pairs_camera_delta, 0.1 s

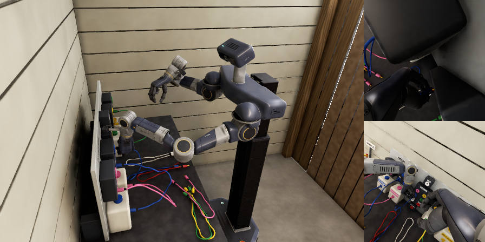R -131 -113 1388, -13 96 26, -86 2 -51, 23, tips 15 27 124, 23 66 125, 7 66 125, -10 40 66, -21 40 59. L -329 142 1357, -40 17 90, -17 -98 11, 8, tips 13 -37 124, 24 -60 125, 6 -60 125, -10 -43 56, -22 -42 50. Base. Camera 1014, 2 -86 -51

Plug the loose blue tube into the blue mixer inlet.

R: position x=+0 y=+0 z=+0 rotation rx=+0.1 ry=+0.0 rz=+0.0 thumb thumb_x=+0 thumb_y=+0 thumb_z=+0 index index_x=+0 index_y=+0 index_z=+0 middle middle_x=+0 middle_y=+0 middle_z=+0 ring ring_x=+0 ring_y=+0 ring_z=+0 little little_x=+1 little_y=+0 little_z=-1 | L: position x=-1 y=-2 z=-2 rotation rx=+0.0 ry=+0.0 rz=+0.1 grip=-8 thumb thumb_x=+4 thumb_y=-19 thumb_z=-7 index index_x=-2 index_y=+10 index_z=-4 middle middle_x=+0 middle_y=+10 middle_z=-5 ring ring_x=+0 ring_y=+1 ring_z=+0 little little_x=+0 little_y=+0 little_z=+0 | base forward=+0 left=+0 turn_left=+0.0
